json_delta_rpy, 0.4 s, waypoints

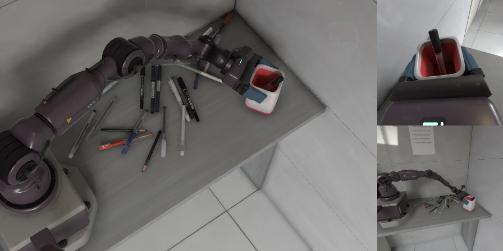R 620 -39 79, 49 -81 -31, -85 -52 0, 76. Camera 6 -539 1248, 29 38 -88, 82 -57 2

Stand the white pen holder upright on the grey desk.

{"arm": {"position": {"x": -0.2, "y": -0.2, "z": -1.1}, "rotation": {"roll": 0.1, "pitch": 0.0, "yaw": -0.1}, "grip": 1.00}}
